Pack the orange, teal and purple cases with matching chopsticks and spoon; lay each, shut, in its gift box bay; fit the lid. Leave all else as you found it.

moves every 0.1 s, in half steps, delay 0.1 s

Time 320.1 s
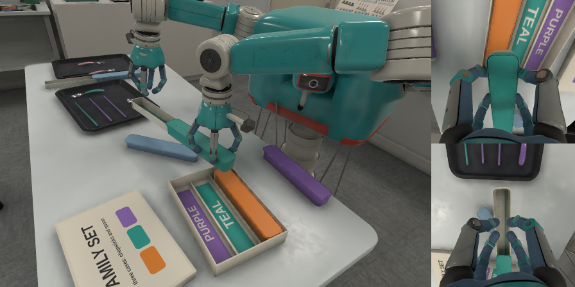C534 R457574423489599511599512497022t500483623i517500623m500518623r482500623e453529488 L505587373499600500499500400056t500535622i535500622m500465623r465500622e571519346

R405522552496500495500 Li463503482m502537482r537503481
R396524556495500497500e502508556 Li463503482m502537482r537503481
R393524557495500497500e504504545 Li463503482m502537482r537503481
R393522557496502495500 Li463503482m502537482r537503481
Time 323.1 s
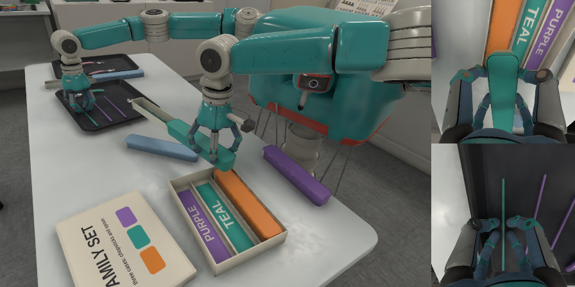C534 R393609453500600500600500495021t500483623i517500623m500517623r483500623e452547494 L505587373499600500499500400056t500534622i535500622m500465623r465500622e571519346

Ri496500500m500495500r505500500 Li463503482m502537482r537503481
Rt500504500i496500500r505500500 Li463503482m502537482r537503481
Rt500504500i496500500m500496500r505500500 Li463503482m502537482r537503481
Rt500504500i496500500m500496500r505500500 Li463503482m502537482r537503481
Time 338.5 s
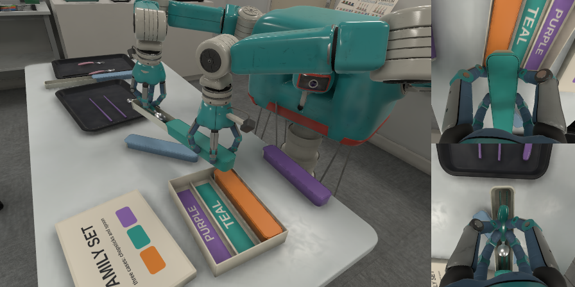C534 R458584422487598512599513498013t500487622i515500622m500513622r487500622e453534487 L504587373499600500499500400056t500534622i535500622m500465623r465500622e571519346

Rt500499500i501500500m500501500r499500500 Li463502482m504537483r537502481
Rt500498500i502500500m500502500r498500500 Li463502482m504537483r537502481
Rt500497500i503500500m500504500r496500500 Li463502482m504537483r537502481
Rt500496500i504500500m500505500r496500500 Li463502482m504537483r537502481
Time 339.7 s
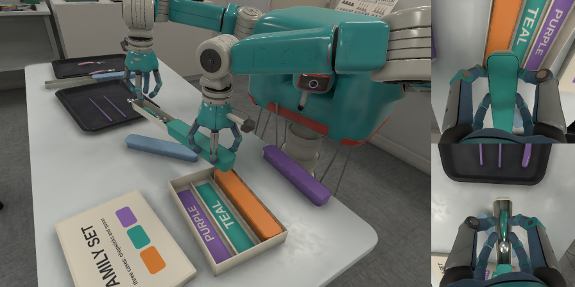C534 R453579427496600503600504498029t500479623i521500623m500521623r479500623e453531495 L505587373499600500499500400056t500534622i535500622m500465623r465500622e571519346

R447492558475498475500 Li463502482m504537483r537502481
R459492544480498483500 Li463502482m504537483r537502481
R473494529488498489500 Li463502482m504537483r537502481
R487496516492500494500 Li463502482m504537483r537502481
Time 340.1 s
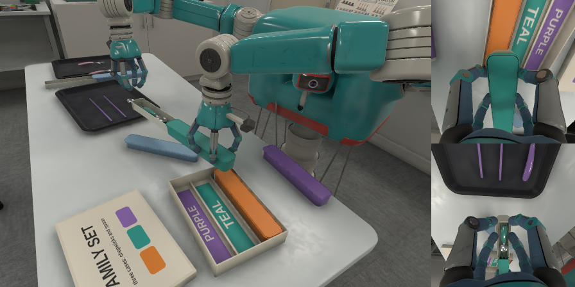C534 R443578438512598487599488500029t500479623i521500623m500521623r479500623e455532514 L504587373499600500499500400056t500534622i535500622m500465623r465500622e571519346

Li463502482m504537483r537502481
R501498503 Li463502482m504537483r537502481
Li463502482m504537483r537502481
Li463502482m504537483r537502481
Li463502482m504537483r537502481
R501498503499500497500t500504500i495500500m500497500r504500500 Li463502482m504537483r536502481
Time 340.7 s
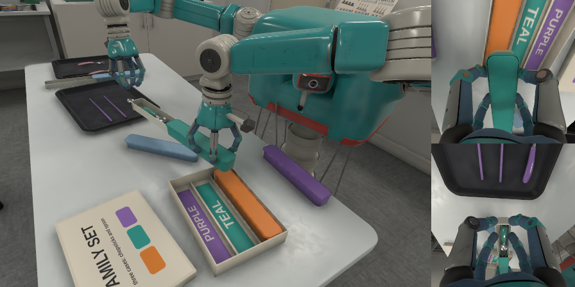C534 R441578439514598485599486500029t500479623i521500623m500521623r479500623e456532516 L504587373499600500499500400056t500534622i535500622m500465623r465500622e571519346

R497508505489500487500m500496500 Li463502482m504537483r536502481
R493522510475500475500t500505500i494500499m500496500r505500500 Li463502482m504537483r536502481
R487534516460500463500t500505500i495500500m500496500r505500500 Li463502482m504537483r536502481
R486544518451500456500i497500500m500496500r504500500 Li463502482m504537483r536502481
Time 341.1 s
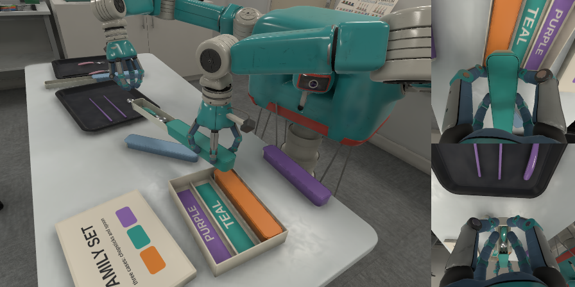C534 R441581440524594476597475502022t500483623i517500623m500518623r482500623e457534519 L504587373499600500499500400056t500534622i535500622m500465623r465500622e571519346

R493548510451500456500t500503499i495500498m500495498r505500498e505542521 Li463502482m504537483r536502481
R502548496459500462500t500501500i499500500m500498500r502500500 Li463502482m504537483r536502481
R516534483472500476500 Li463502482m504537483r536502481
R526518475486500488500m500500501 Li463502482m504537483r536502481
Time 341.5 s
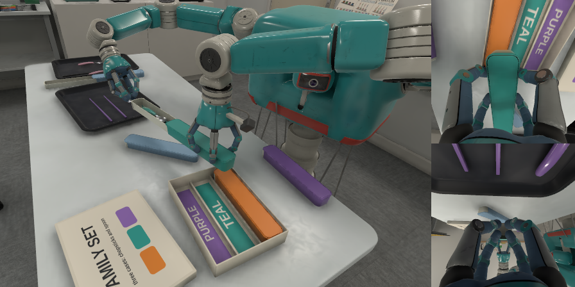C534 R440591440551568448584448515014t500487623i512500622m500514622r487500622e458543524 L504587373499600500499500400056t500534622i535500622m500465623r465500622e571519346

R535502468 Li463502482m504537483r536502481
R539498464 Li463502482m504537483r536502481
R545496453500500500500 Li463502482m504537483r536502481
R554496445 Li462502482m504537483r536502481
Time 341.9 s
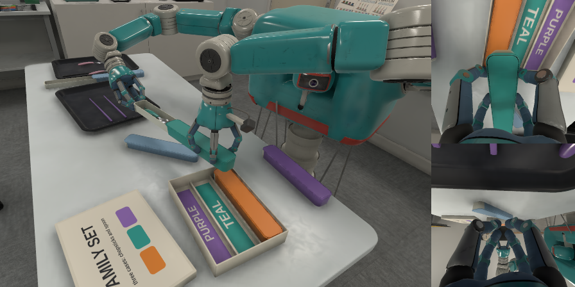C534 R447593434555562444581445518014t500487623i514500623m500513623r487500623e458547523 L505587373499600500499500400056t500534622i535500622m500465623r465500622e571519346

R557496444e492504480 Li463502482m504537483r536502481
R557498444e490504472 Li463502482m504537483r536502481
R555496443e491510470 Li463502482m504537483r536502481
R555496443e490506468 Li463502482m504537483r536502481
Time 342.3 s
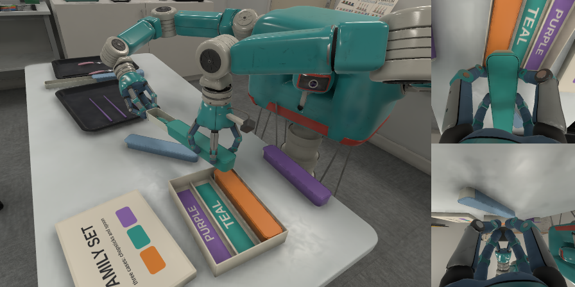C534 R459593421555562444581444518014t500487623i514500623m500513623r487500623e456548518 L505587373499600500499500400056t500534622i535500622m500465623r465500622e571520346

R551496450 Li463502482m504537483r536502481
R545496458 Li463502482m504537483r536502481
R532496469 Li463502482m504537483r536502481
R523498478 Li463502482m504537483r536502482
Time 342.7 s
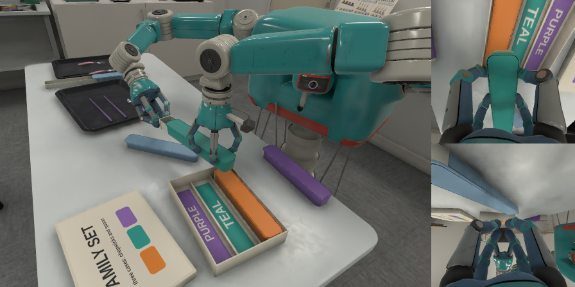C534 R470593410555562444581444518013t500487623i514500623m500513623r487500623e454550511 L504587373499600500499500400056t500534622i535500622m500465623r465500622e571520346

R518498482 Li463502482m504537483r536502482
R517498484 Li463502482m504537483r536502481
R512496490 Li463502482m504537483r536502481
Li462502482m504537483r536502482
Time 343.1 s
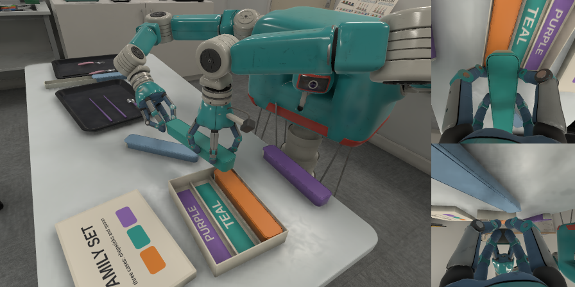C534 R474593405555562444581445518013t500487623i514500623m500513623r487500623e453551507 L504587373499600500499500400056t500534622i535500622m500465623r465500622e571520346

Li462502482m504537483r536502482
Rm500502501r498500501 Li462502482m504537483r536502482
R501496503t500496500i504500500m500507501r493500501 L502496501i462502482m504537483r536502482
R487488516498496504500t500487500i513500500m500517501r483500500 L507498483500504500500i462502482m504537483r536502482
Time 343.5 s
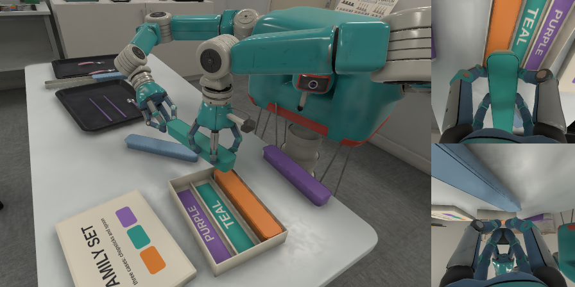C534 R474593405555562444581445518012t500487623i514500623m500512622r488500623e453551507 L505587373499600500499500400056t500535622i535500622m500465623r465500622e571520346

R473478531501492512500t500480500i520500500m500528500r472500499 L513500462500508500500i463502482m504537483r536502482
R472470533504480531500t500475500i526500500m500527500r473500500e501460512 L522500437498512499500i463502482m504537483r536502482
R478466525505466550500t500477500i524500500m500522500r478500500e497448492 L528500420498516499500i463502482m504537483r536502482
R483464520508458558500 L533502407498520499500i463502482m504537483r536502482
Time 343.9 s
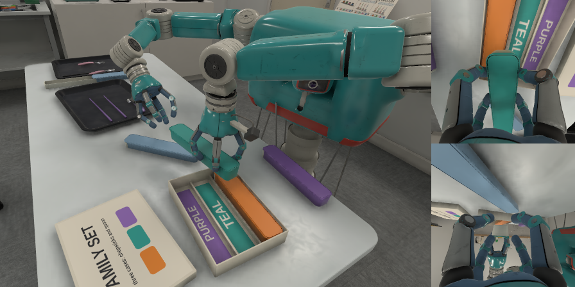C534 R470589410551568448585454524055t500467623i531500624m500535623r465500623e453547509 L507587365500600499493499400056t500534622i535500622m500465623r465500622e575520341

R484466518510454557500 L535504403496520498500i463502482m504537483r536502482
R484468518513450552500 L533502411496518498500i463502482m504537483r536502482
R487470516516452547500m500501500 L527500424498516499500i463502482m504537483r536502482
R491476513514462537500 L520500445498512499500i463502482m504537483r536502482
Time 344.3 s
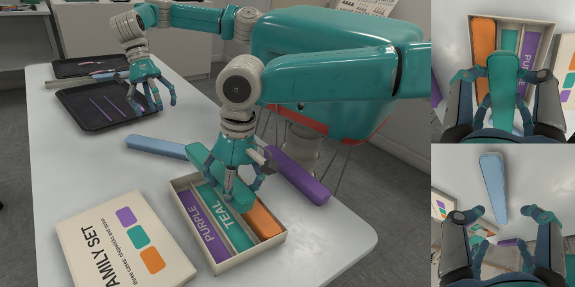C534 R465583415532589468584489554082t500452623i547500623m500548623r453500623e453537504 L515588344501600498479498402056t500534622i535500622m500465623r465500622e584521333

R494484508510472523500 L514498464498508499500i463502482m504537483r536502482
R497490505505484512500 L508498481i463502482m504537483r536502482
R500494504502494505500 Li463502482m504537483r536502482
Li463502482m504537483r536502482
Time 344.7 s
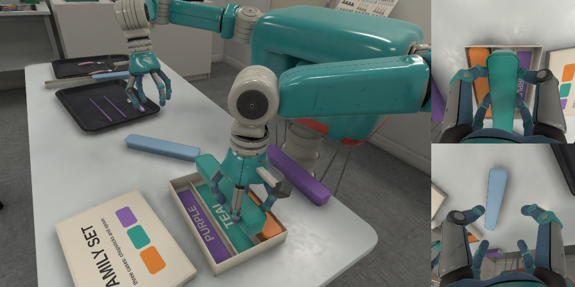C534 R463580417519596481571500570082t500452623i547500623m500548623r452500623e453534499 L518589335501600497472497404056t500534622i535500622m500465623r465500622e588523330

Li463502482m504537483r536502482
Li463502482m504537483r536502482
L502496501i463502482m504537483r536502482
Li463502482m504537483r536502482
